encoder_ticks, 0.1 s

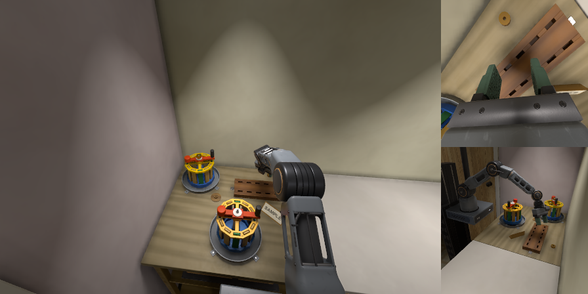R joints -5 49 74 -28 39 -121, 689 2 147, 37 -26 -89, -58 -82 0, 52. Torso joints 545. Base. Camera 27 178 769, 80 10 -59, 12 -99 0
1989,2604,2892,1734,2492,677,52,545,0,0,2048

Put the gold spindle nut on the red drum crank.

2018,2700,2790,1720,2427,597,52,545,0,0,2048
